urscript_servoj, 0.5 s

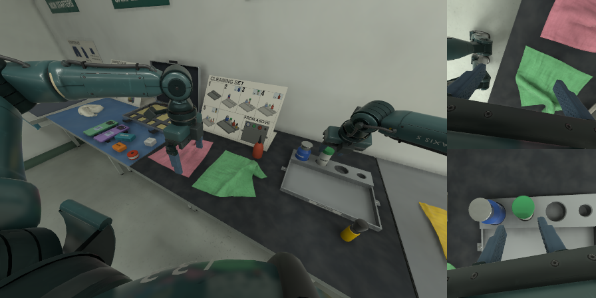R joints 98 34 -105 79 -103 63 50, 642 -194 121, 47 -1 -88, 1 -100 2, 52. L joints 120 58 -112 119 106 -87 -33, 385 241 173, -1 1 -100, 100 -1 -1, 110. Torso joints 338. Base. Camera 109 30 476, 72 27 -64, 35 -94 0
servoj([1.7159, 0.5851, -1.8303, 1.3825, -1.8043, 1.0933, 0.8791]) # right
rq_move(135) # right
servoj([2.1018, 1.0070, -1.9633, 2.0759, 1.8461, -1.5140, -0.5725]) # left
rq_move(0) # left
set_torso([0.338])
set_base([0.000, 0.000, 0.0000])

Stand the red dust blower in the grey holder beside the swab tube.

servoj([1.7273, 0.4233, -1.8161, 1.4351, -1.8316, 1.0733, 0.9495]) # right
rq_move(86) # right
servoj([2.1012, 1.0070, -1.9637, 2.0762, 1.8451, -1.5133, -0.5722]) # left
set_base([0.000, 0.000, -0.0001])
